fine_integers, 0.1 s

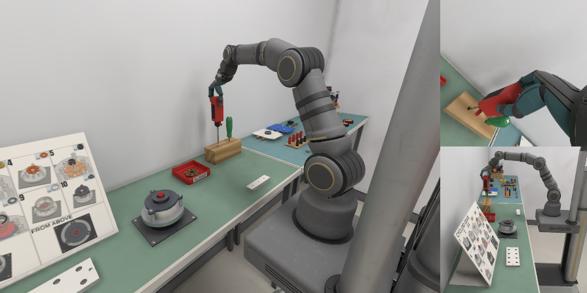R 597 -118 275, 0 -12 -99, 100 -1 0, 35, tips 20 14 105, 16 63 106, 2 61 106. Base. Camera -71 489 453, 67 -63 -39, -69 -73 -1
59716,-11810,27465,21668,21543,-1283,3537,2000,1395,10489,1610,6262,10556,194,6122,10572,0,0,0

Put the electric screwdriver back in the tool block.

59732,-11818,27327,21659,21496,-1296,1996,1874,3662,9948,1654,4748,10209,263,5454,10379,14,7,-2
